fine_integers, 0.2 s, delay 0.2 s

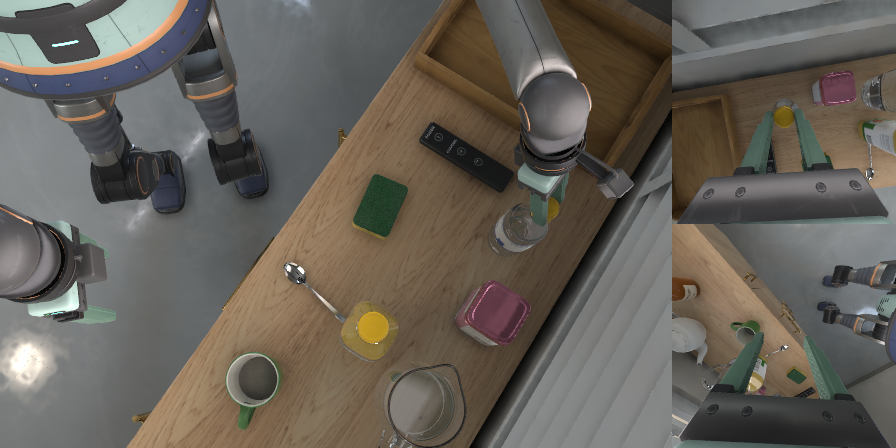R 491 39 349, -1 0 -100, -100 0 1, 59. L 477 596 229, 27 22 -94, 65 -76 0, 30. Camera 624 279 1039, -21 4 -98, 19 98 0
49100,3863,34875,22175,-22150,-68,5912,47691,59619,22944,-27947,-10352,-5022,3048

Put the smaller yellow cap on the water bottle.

49081,3878,34894,22175,-22147,-69,5912,47661,59638,22414,-27947,-10367,-5033,0
